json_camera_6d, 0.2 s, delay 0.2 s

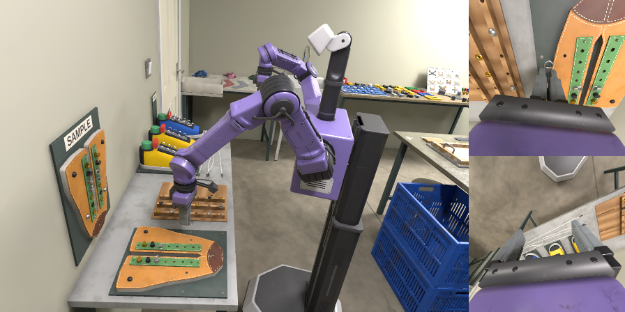R 123 -250 1377, -8 89 45, -25 42 -87, 94. L -162 207 985, -8 88 46, -19 44 -88, 9. Base. Camera 707, 8 -89 -45
{"right": {"position": [0.123, -0.250, 1.377], "rotation": [0.966, 0.181, -0.187, -0.248, 0.420, -0.873], "gripper": 0.094}, "left": {"position": [-0.162, 0.207, 0.985], "rotation": [0.978, 0.158, -0.134, -0.191, 0.438, -0.878], "gripper": 0.009}, "base": [0.000, 0.000, 0.000]}

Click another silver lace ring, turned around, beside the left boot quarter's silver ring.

{"right": {"position": [0.123, -0.250, 1.376], "rotation": [0.966, 0.181, -0.187, -0.248, 0.420, -0.873], "gripper": 0.094}, "left": {"position": [-0.182, 0.243, 0.910], "rotation": [0.687, -0.278, 0.671, 0.722, 0.369, -0.586], "gripper": 0.000}, "base": [0.000, 0.000, 0.000]}
